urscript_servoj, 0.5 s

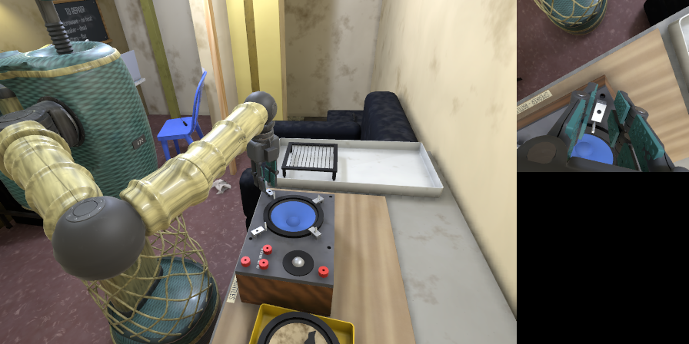R joints 91 32 91 116 -89 -91 -56, 617 9 1039, -1 -1 -100, 64 77 -1, 27. Torso joints 710. Base. Camera 854 -664 1551, -30 78 -56, 95 31 -8
servoj([1.5860, 0.5525, 1.5807, 2.0194, -1.5461, -1.5874, -0.9797])
rq_move(193)
set_torso([0.710])
set_base([0.000, 0.000, 0.0000])

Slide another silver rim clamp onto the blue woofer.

servoj([1.5565, 0.5522, 1.5731, 2.0203, -1.5798, -1.5769, -0.9780])
set_torso([0.711])
set_base([0.000, 0.000, 0.0001])
